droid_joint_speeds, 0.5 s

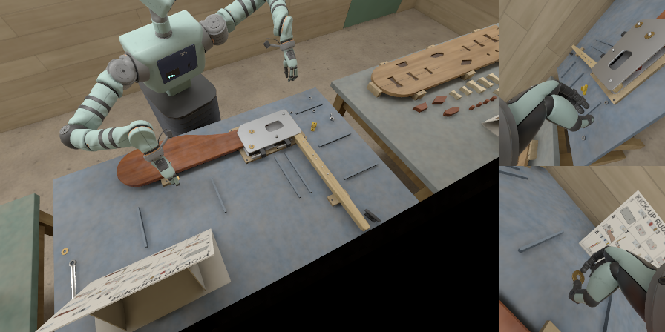R joints 55 73 -30 111 86 -95 83, 555 -305 97, 1 6 -100, 99 -15 0, 10, tips 14 23 91, 15 54 92, 5 38 53. L joints 83 110 -68 124 105 -59 45, 467 353 151, 1 0 -100, -98 20 0, 12, tips 13 -27 104, 18 -52 105, 3 -51 105. Torso joints 193. Base. Camera 1047 -338 845, -41 31 -85, 64 77 -3

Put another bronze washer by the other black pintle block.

[0.46, -0.57, -0.35, -0.09, -0.09, -0.41, 0.49, 1.00, 0.000, 0.000, 0.000, 0.000, 0.000, 0.000, 0.000, 0.000, 0.000, 0.01, 0.01, 0.00, 0.00, 0.01, 0.00, 0.00, 0.84, 0.000, 0.000, 0.000, 0.000, 0.000, 0.000, 0.000, 0.000, 0.000, -0.002, 0.000, 0.000, 0.000]
